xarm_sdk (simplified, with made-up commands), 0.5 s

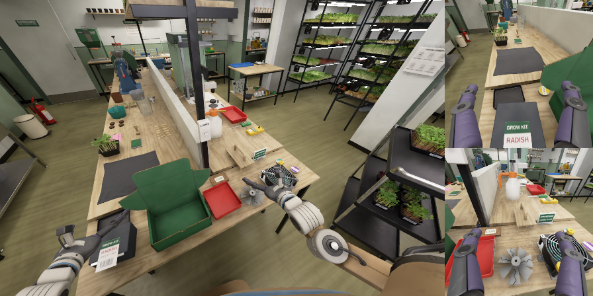R 428 -299 1077, 94 0 -34, 0 -100 0, 126, tips 0 -74 146, 0 74 147. L 424 305 1067, 91 2 -41, 3 -100 1, 126, tips 0 82 143, 0 -81 144. Base. Camera 93 -24 1572, 73 -22 -65, -29 -96 0
right.set_servo_cartesian([427.8, -298.6, 1077.2, 180.0, -70.0, 0.2])
right.set_gripper_position(850)
right.move_thumb(0.0, -74.5, 146.1)
right.move_index(0.0, 73.8, 146.7)
left.set_servo_cartesian([424.4, 305.0, 1067.4, 179.2, -65.6, 2.2])
left.set_gripper_position(850)
left.move_thumb(0.0, 81.9, 142.5)
left.move_index(0.0, -80.7, 143.7)
base.move(0.0, 0.0, 0.0)

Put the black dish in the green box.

right.set_servo_cartesian([428.3, -298.7, 1077.0, 180.1, -70.1, 0.1])
right.move_thumb(0.0, -74.4, 146.1)
right.move_index(0.0, 73.6, 146.8)
left.set_servo_cartesian([418.9, 328.1, 1033.6, 178.9, -46.0, 9.8])
left.move_thumb(0.0, 81.5, 143.0)
left.move_index(0.0, -81.0, 143.6)
base.move(0.3, -0.1, 0.0)
